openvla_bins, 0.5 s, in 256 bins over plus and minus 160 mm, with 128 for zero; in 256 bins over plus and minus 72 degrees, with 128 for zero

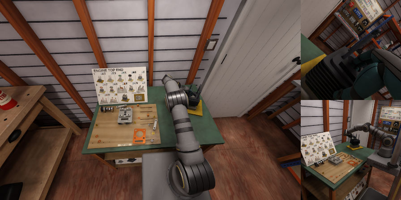R 275 -37 842, 32 66 68, 94 -15 -30, 51, tips 13 7 105, 17 70 106, 3 71 105. Base. Camera 744, 0 -65 -76

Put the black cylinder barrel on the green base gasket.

128 129 128 128 127 129 112 128 128 128 128 128 128 128 128 128 128 128 128
